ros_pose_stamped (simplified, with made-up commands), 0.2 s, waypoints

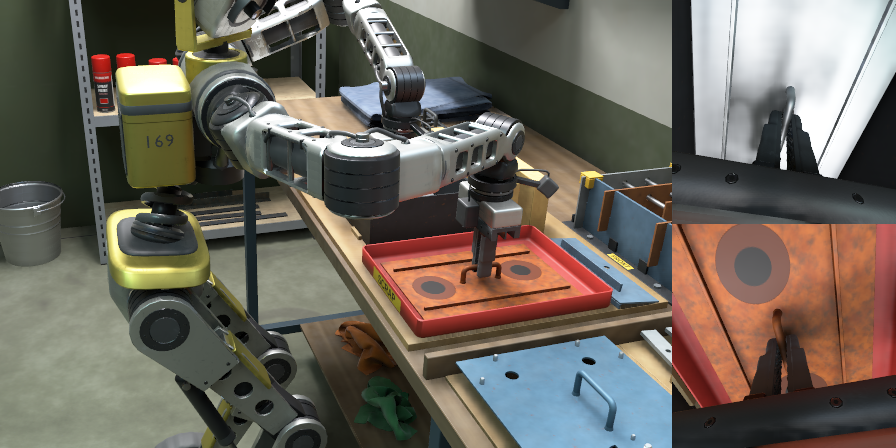R 378 -362 43, 0 2 -100, 1 -100 -2, 8. L 350 -71 42, -1 0 -100, -100 -2 1, 8. Base. Camera -150 -1295 601, 27 86 -43, 96 -29 2
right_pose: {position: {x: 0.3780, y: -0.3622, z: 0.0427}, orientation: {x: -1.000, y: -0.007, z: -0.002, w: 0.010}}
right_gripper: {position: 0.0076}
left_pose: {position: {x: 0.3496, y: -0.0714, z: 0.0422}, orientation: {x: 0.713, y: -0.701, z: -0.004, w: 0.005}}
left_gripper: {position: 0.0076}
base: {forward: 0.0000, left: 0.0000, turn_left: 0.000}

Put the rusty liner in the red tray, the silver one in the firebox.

right_gripper: {position: 0.0396}
left_pose: {position: {x: 0.3486, y: -0.0711, z: 0.0422}, orientation: {x: 0.713, y: -0.701, z: -0.004, w: 0.005}}
left_gripper: {position: 0.0396}
base: {forward: 0.0001, left: 0.0000, turn_left: 0.000}
